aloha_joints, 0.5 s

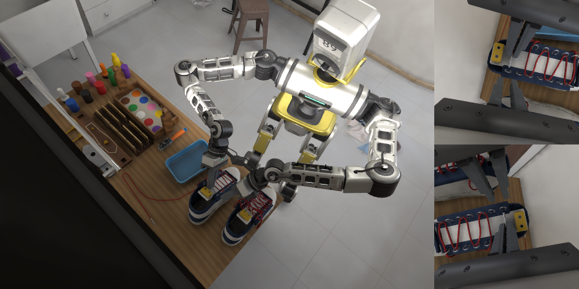R joints 77 60 -78 120 54 -64 -18, 509 -193 949, 63 19 -75, 77 -18 61, 3. L joints 102 8 -109 88 72 -38 -16, 522 -125 951, 46 -51 -73, -77 18 -61, 15. Torso joints 371. Base. Camera 823 -51 1859, -45 -19 -87, -48 88 5
[1.786, 0.139, -1.906, 1.540, 1.254, -0.668, -0.274, 0.14, 1.342, 1.041, -1.370, 2.090, 0.950, -1.117, -0.316, 0.03, 0.371, 0.000, 0.000, 0.000]

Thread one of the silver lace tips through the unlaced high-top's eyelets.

[1.748, 0.101, -1.909, 1.473, 1.248, -0.654, -0.297, 0.14, 1.335, 0.958, -1.377, 2.051, 0.913, -1.138, -0.276, 0.00, 0.371, 0.000, 0.000, 0.000]
